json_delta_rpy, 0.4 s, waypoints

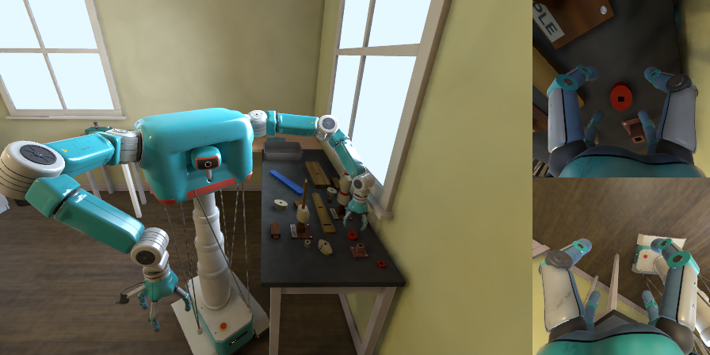R 427 -307 132, 0 -1 -100, -77 63 -1, 102, tips 0 -58 123, 58 0 123, 0 58 123, -58 0 123. L 463 531 58, 0 1 -100, 28 96 1, 83, tips 0 48 123, 48 0 123, 0 -48 123, -48 0 123. Base. Camera 938 -353 754, -71 54 -45, 60 80 1

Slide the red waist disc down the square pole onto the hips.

{"right": {"position": {"x": -0.1, "y": 0.1, "z": 0.0}, "rotation": {"roll": 0.3, "pitch": -0.1, "yaw": -0.1}, "grip": 0.82, "thumb": {"thumb_x": 0.0, "thumb_y": -0.4, "thumb_z": 0.6}, "index": {"index_x": 0.3, "index_y": 0.0, "index_z": -0.5}, "middle": {"middle_x": 0.0, "middle_y": 0.5, "middle_z": 0.4}, "ring": {"ring_x": 0.3, "ring_y": 0.0, "ring_z": 0.0}}, "left": {"position": {"x": -0.2, "y": -0.9, "z": -42.2}, "rotation": {"roll": 0.0, "pitch": 0.1, "yaw": 0.0}, "grip": 0.67, "thumb": {"thumb_x": 0.0, "thumb_y": 0.2, "thumb_z": 0.0}, "index": {"index_x": 0.3, "index_y": 0.0, "index_z": 0.0}, "middle": {"middle_x": 0.0, "middle_y": -0.3, "middle_z": 0.0}, "ring": {"ring_x": -0.3, "ring_y": 0.0, "ring_z": 0.0}}, "base": {"forward": 0.1, "left": 0.0, "turn_left": 0.0}}
